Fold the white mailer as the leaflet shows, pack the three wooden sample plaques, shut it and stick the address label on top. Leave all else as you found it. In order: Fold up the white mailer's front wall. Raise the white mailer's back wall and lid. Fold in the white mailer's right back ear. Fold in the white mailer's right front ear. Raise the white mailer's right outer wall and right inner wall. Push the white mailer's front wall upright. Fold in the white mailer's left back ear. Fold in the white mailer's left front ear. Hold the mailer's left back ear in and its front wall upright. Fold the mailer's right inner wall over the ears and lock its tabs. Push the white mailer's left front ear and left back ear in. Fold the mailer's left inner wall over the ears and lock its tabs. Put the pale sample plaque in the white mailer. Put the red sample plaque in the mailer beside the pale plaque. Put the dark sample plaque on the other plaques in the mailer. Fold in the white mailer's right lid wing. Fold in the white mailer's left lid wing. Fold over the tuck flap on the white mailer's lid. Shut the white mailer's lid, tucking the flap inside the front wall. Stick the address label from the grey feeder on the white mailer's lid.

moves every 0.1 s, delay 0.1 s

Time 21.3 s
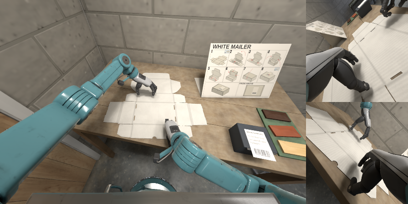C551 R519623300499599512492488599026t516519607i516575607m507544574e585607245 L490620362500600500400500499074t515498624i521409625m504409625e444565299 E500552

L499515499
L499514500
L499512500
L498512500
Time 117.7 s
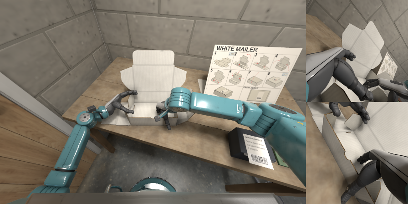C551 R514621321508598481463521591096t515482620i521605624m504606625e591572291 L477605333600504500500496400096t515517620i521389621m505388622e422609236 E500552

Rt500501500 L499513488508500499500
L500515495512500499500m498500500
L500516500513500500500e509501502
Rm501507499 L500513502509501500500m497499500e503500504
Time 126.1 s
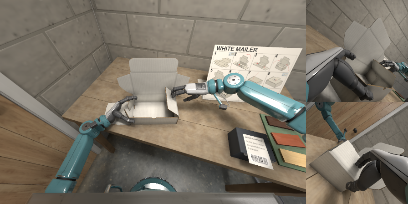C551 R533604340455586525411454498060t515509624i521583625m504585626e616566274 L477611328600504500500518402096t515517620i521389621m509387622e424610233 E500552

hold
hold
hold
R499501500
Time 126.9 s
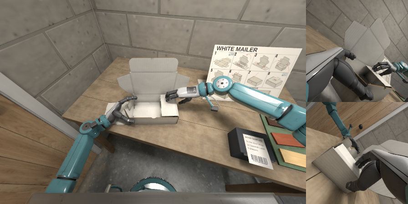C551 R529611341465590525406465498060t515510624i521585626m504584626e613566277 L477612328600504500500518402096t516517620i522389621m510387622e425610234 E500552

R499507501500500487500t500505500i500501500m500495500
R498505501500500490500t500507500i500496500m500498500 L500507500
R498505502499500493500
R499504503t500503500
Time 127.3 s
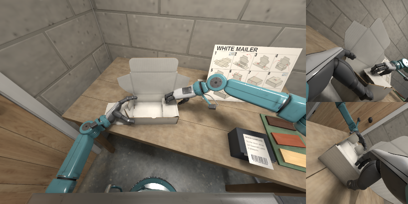C551 R529613341481595525402481498051t515516624i521583625m504581625e612560282 L477612328600504501500519402096t516517620i522389621m510386622e425610234 E500552

R500504503498500499500t500505500i500495500m500497500
R500503503498500500500i500495500m500496500
R499504504498500499500i500495500
R499504505498500497500t500504500i500494500m500496500
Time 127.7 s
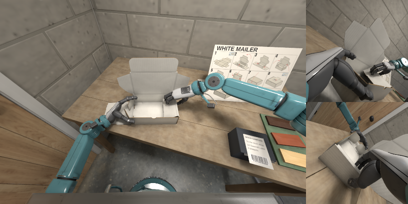C551 R529614341483596523402483498042t516521624i521579625m504578625e610560284 L477612328600504500500519402096t516517620i522389621m510386622e425610234 E500552

R500507505496500493500m500496500
R500510504495499488500t500504499i500495500m500496500
R500513505494499488500t500504499i500495500m500496500
R501516505494500491500i500495499
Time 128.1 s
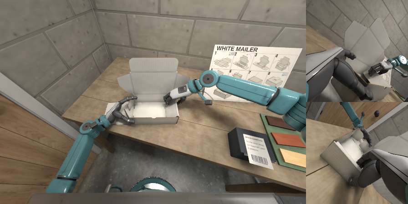C551 R529617342494598517400494497034t516525624i521575625m504574625e606558288 L477612328600504500500519402096t516517620i522389621m510386622e425610234 E500552

R502517504494500495500t500502500m500497500
R502515503495500498500t500502500i500497500m500497500
R500511502496500500500t500503499i500497500
Rt500504499i500496500m500497499
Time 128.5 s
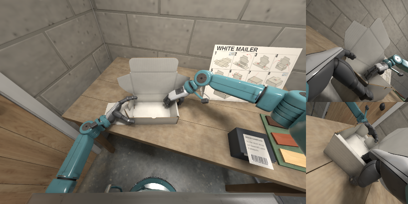C551 R530623343500600509400500498028t516528623i521571625m504571625e600559291 L477612328600504500500519402096t516517620i522389621m510386622e425610234 E500552

Rt500505499i500495499m500496499
Rt500505499i500495499
R501500501t500505499i500495499m500496499
R501500501t500506499i500495499
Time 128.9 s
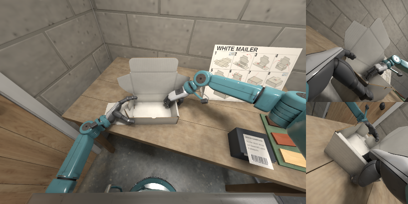C551 R529624343500600508400500498020t516532622i521567624m504568624e600560291 L477612328600504500500519402096t516517620i522389621m510386622e425610234 E500552

Rt500507498i500495499m500497499
R500500501t500507498i500494499m500496499
R500500501t501508498i500494499
R500500501t501509498i500494499m500496500
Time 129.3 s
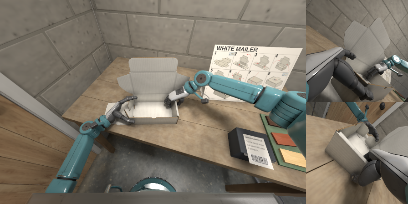C551 R530624343500600508400500498013t516535622i521563624m504564624e600560291 L477612328600504500500519402096t516517620i522389621m510386622e425610234 E500552

Rt501510498i499494499
Rt501511496i499493498m500496499
R500501501t501513496i499492498m500495499
Rt501514495i500492498m500495499
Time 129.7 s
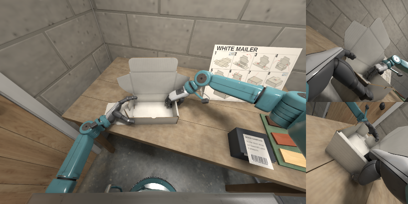C551 R530624343500600508400500498008t516537622i521560624m504561624e600560291 L477612328600504500500519402096t516517620i522389621m510386622e425610234 E500552

Rt501515495i500493498m500496499
Rt501516494i500492497m500495498
Rt501517494i500491497
Rt502518493i500490497m500494498
Rt502519492i499489496
Rt502521491i499488495m500493497
Rt502522490i499487495m500492497 L498499501t499501500m497502501
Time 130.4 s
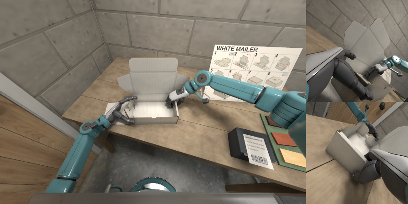C551 R531624343500600508400500498004t516539622i521558624m504558624e600560291 L477612328600504500500519402096t516517620i522389621m510386622e425610234 E500552

Rt502523490 L497487501496500501500t499502499i499498499m497501500
Rt503524489i499486495 L497478502496501504500
Rt503525488i499485494m501491496 L500477503497502510500m496500499
Rt503526488i500483493m501489496 L502482504498502515500t500497502i500502501m497502501
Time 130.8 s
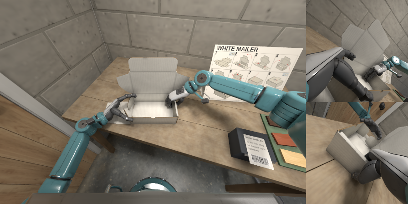C551 R530624343500600508400500498004t516540622i520558624m504559624e600560291 L477606328600509499498515401096t515519619i521388620m507387622e421609233 E500552

L503485505499503518500t500492503i500506502m498503501
Rt503527486i499482492m500488495 L503486505499504518500t500496502i500504502m499504502
Rt503528485 L504486505499504519500t500491502i500506502m500503500
Rt503529485i498481492m501488494 L505487504499504519500t500501500i500498500m500501501
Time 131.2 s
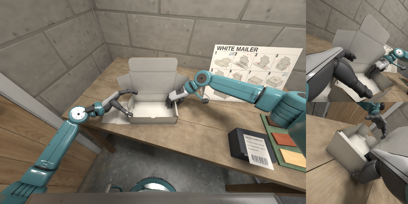C551 R530624343499600508400500498003t516540623i521558624m504558625e600560291 L478600330594534494490512401096t515513622i521392622m504391623e408603241 E500552

Rt504530484i500480491 L504487505499503519500t500499501i500500501m500499500
L504487505499503519500t500493501i500504501m500502501
Rt503532482i495480490m500487493 L505487504499504519500t500501500i500503501m500501501
L505489504500505518500t500499501i500504502m500503502
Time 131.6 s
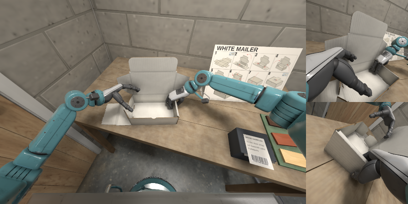C551 R530624344499600509400500498003t519539623i530556624m505557624e600560291 L479596331580559489482506402096t515508624i521395624m504392624e402596252 E500552

L505491503501506516500m500503501
L506493502503508515500t500496501i500502501m500504501
L507495501505511514500i500503501m500501500
L507497500506513512500t500489503i500510502m500504501
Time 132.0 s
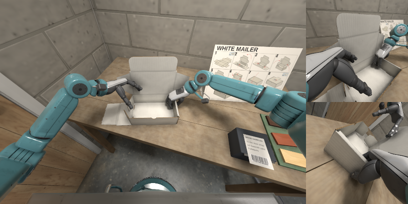C551 R530624343500600508400500498003t519539623i529556624m505557624e600560291 L481593332561578483469503405095t515507624i521397625m504397626e402588267 E500552

Ri490480490m500488494 L507499499507514511500t501477503i500518502m500508500
L507500498507515510500t501472502i500519501m500510500
Rt503534481 L507500498507515509500t502467499i500521500m500512500
L507501498508515509500t501483497i500511499m500508500
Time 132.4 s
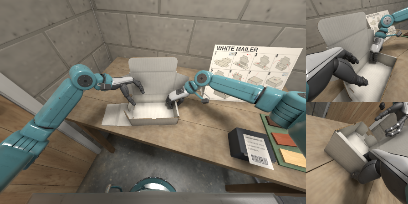C551 R530624343500600508400500498003t517539623i525557624m504557624e600560291 L483593332546587480452506413056t516483627i521417627m504405626e403585272 E500552

L508501497508515510500t499523497i500485498m500497499
L508501497507515510500t499530499
L508501497507515509500t499525499m500495500
L507501497508515509500t500499499i500506499m500510500
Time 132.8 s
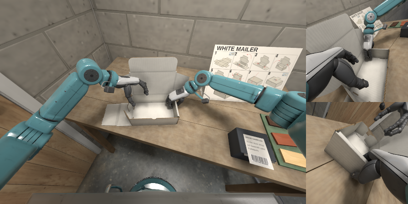C551 R530624343500600508400500498003t517539623i525557624m504557624e600560291 L486594331529594482433507426074t515496625i521408626m504405625e406582278 E500552

L507501497508515509500t500496499i500506500m500507500
Rm501487493 L510501497507515509500t500495500m500502500
L513503496507515509500t500504500i500495500m500496500
L518504495507516508500t500502500i500498500m500499500
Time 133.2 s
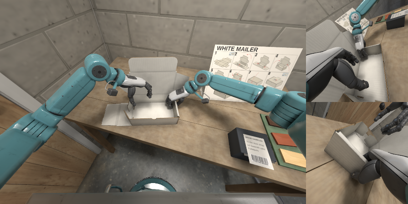C551 R530624343500600508400500498003t517539623i525557624m504557624e600560291 L489594329513598488418504444066t515493625i521413625m504411625e409578283 E500552

L522505495506516506500
L528506495506516504500t500501500m500501500
L532507494506516504500t500491500i500507500m500504500
L536508494505517503500t500499500i500502500m500502500
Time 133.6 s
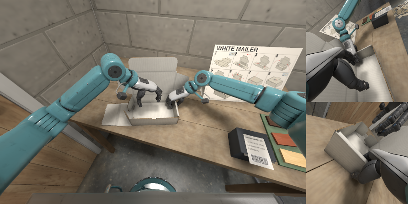C551 R530624343500600508400500498003t517539623i525557624m504557624e600560291 L498597328502600496406501465070t515496625i521411625m504411625e417577288 E500552

L540509493504517502500t500497500i500504500m500505500
Ri495478489m501486493 L542510493505517501500t500497500i500505500m500505500
L543510493505517501500t500497500i500505500m500505500
L533508495504513501500t500497500m500503500
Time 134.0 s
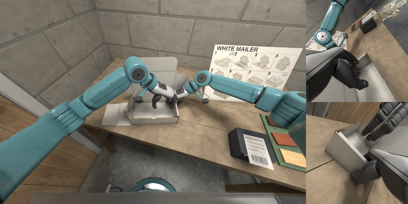C551 R530624343500600508400500498003t516539623i522557624m504558624e600560291 L515601325499600503401499489058t515490625i521418625m504416625e430576292 E500552

Ri499481491 L517504497t500496500i500503500
L504501499500502500500t500488499i500508499m500504499
R500500500i501482492 Lt500501500i501500500m500501500
Ri503483493 Lt500502500
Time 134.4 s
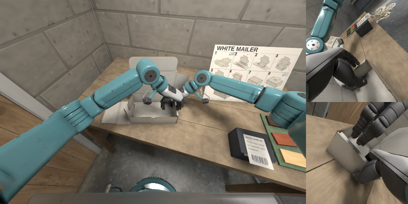C551 R530624343500600508400500498003t515539623i517557624m505557624e600560291 L522602324498600505400498498045t515483624i521424625m504420625e438575294 E500552

Li500495500
hold
Ri501481492
L500499499
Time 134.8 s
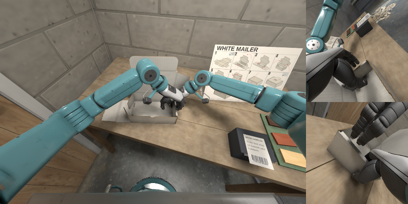C551 R530624343500600508400500498003t516540623i518558624m505557624e600560291 L522602324498600505400498498052t515487625i521419625m504419625e438575294 E500552

hold
hold
hold
L496505502500502500500
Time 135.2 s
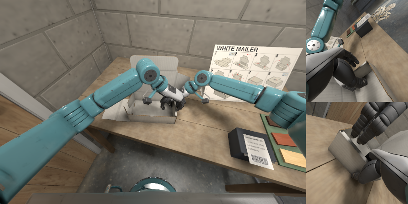C551 R530624343500600508400500498003t516540623i517558624m505557624e600560291 L522602324498600505400498498052t515487625i521419625m504419625e438575294 E500552

L493510504500505500500
L494512503
L497511501
Rt504532482m500486492 L499511500
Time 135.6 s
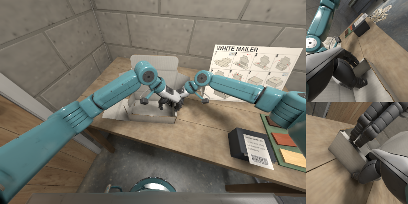C551 R530624343500600508400500498003t516540623i517558624m505557624e600560291 L520605325499600505400499503052t515487625i521419625m504420625e437576293 E500552

L498515500500500501500
L498515500i500500501m500498501
Lm500497501
Lm500496501
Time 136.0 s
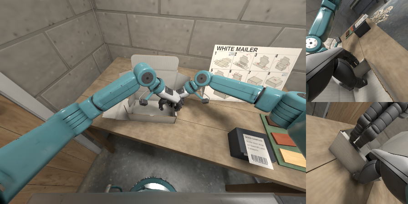C551 R531624343500600508400500498003t515540623i516558624m502557624e600560291 L520606325502600505400502503051t515487625i521420625m504421624e436577293 E500552

hold
Li501499501m500496501
L497515500m500495502
Rt504533482m503486491 L496517500
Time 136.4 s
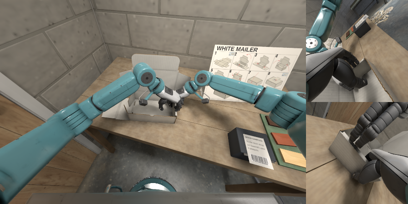C551 R530624343500600508400500498003t515540623i516558624m502557624e600560291 L520606325502600505400502503052t515487625i521419625m504421625e436577292 E500552

L496519500
L496521500
L496522500m499495502
hold
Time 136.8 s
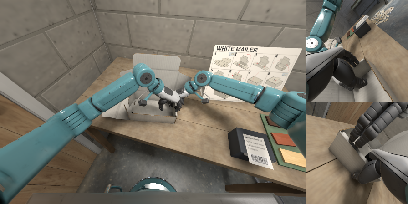C551 R531624344500600508400500498003t515540623i516558624m503557624e600560291 L520606325504600506400504503053t515487625i521418625m504420625e436578292 E500552

hold
Rt503533482m501486493 Li501503502
Li500504501m500493503
Li500505501
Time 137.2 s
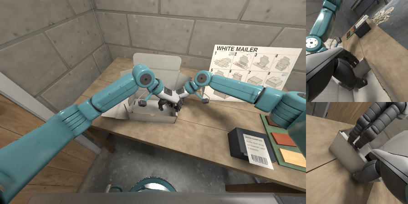C551 R531624343500600508400500498003t515540623i516558624m502557624e600560291 L520606325504600506400504503054t515487625i521415626m504421625e435578292 E500552

L495521500i500506500m500493502
L494523500i500507500m500492502
L494523500
Li500508500m500491503
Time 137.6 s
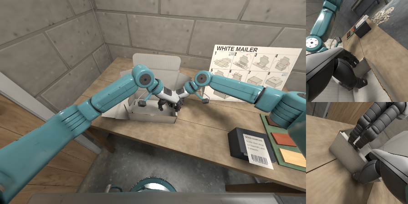C551 R531624343500600508400500498003t514540623i516558624m501557624e600560291 L520607326505600506400505503054t515487625i521415626m504421625e435578292 E500552

Rt503533482i504481491m504485491 L495523500i500509500
Li500510500
Rt502532482m502486492 Lm500490503
Rt498527487i495486494m498490495 Li500511499m500489503
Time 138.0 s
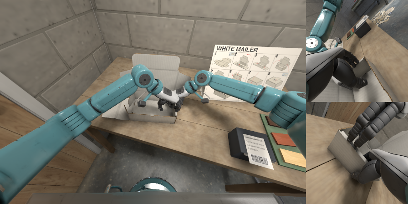C551 R530624344500600509400500498003t518539623i526557625m508556624e600560291 L520607325505600506400505503053t515487625i522416626m504421625e435578291 E500552

Rt495520491i494491496m497493496 Li499511499
Rt495514495i496494498m499494497 Li499512499m500488503
Rt497510496i500496499m500495497
Rt498507497i500497499m500496498 Li499512500m500486504
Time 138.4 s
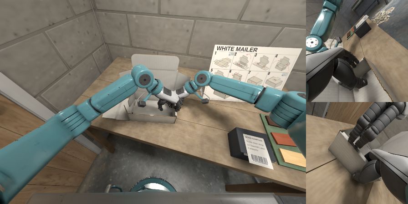C551 R530624344500600509400500498004t514539623i521559625m504557624e600560291 L520607326505600506400505503053t515487625i521416625m504422624e435579292 E500552

Rt498506498i500498499m500497498 Li499513500
Rt498505498m500498499 Li499514499m501485503
Rt499504499i500499500 Lm501485503
Li499516499
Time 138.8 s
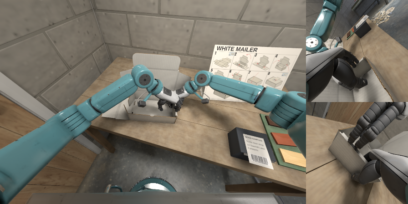C551 R530624343500600508400500498006t514538623i521559625m504558624e600560291 L520607325505600506400505503054t515487625i521415625m504421625e435579292 E500552

Rt500504499m500499500 Li499517499m501484503
Li499518499
hold
Li499519498m501483502
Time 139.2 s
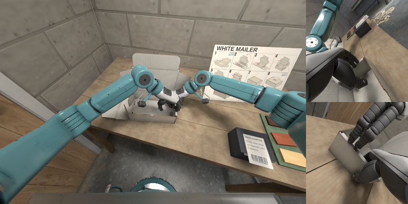C551 R530624343500600508400500498007t514537624i521559625m504558625e600560291 L520607326505600506400505503053t515487625i521415626m504421625e435579292 E500552

Rt500504499 Li499520498
R501502503 Lm501482502
Rt501504499 Li499521498
Rm500498499 Li499522498m501481502
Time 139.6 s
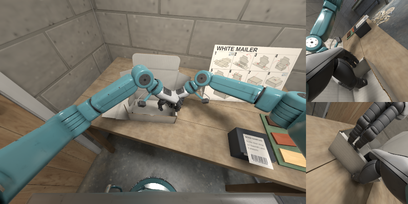C551 R531624344500600508400500498006t515537624i521560625m504558625e600560292 L520607326505600506400505503053t515487625i521415625m504421625e435579292 E500552

Li499522497
Li499523497m501480502
Rt500507498i500496499m500497499 Li499524497
Rt501519493i499489496m500493498 Lm501479502
Rt504531485i499480491m501489495 Li499525497
Rt505535481i499477489m501487493 Lm502478502
R500501502m501487493 Li499526496m502477501
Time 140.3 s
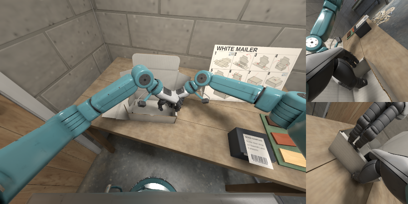C551 R531624344500600509400500498004t515539623i521558625m504557625e600560292 L520607326505600506400505502053t515487625i521416625m504421625e435579292 E500552

Li499527496
hold
Li498528495m501476501
L495515500i498529495
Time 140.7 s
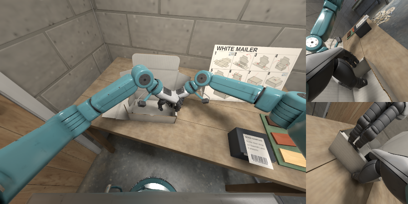C551 R531624344500600508400500498003t515540623i518558625m505557624e600560291 L520607326505600506400505502053t515487625i522416625m505421625e435579292 E500552

L495502500m501475501
L493491501499499507500t500501500i499528495m501473501
L489483502499497505500
L482479504498493502500t500504500i501485503m499508499
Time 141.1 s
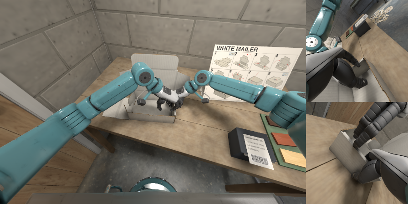C551 R530624343500600508400500498003t515540623i518558625m505557624e600560291 L518605325501600505400500502052t515487625i520439622m505401627e434577292 E500552

L472485506497489500500i501474505m499517500
L465491508496485499500t500506499i501474503m499513499
L463493509496484499500t500504500m500506500
L464493509496484499500t500504500i500492500m500500499
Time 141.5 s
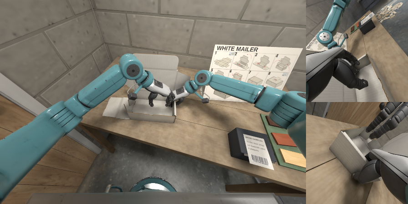C551 R530624344500600508400500498003t515540623i518558625m505557624e600560291 L507598327500600501401500487061t515491624i521419626m504411626e426575292 E500552

L465495508495484499500t500503500i500495500m500498500
L467496507495483498500t500504500i500495500m500496500
L470497507496483498500t500504500i500496500
L472499506497483498500t500505500i500496500m500496500
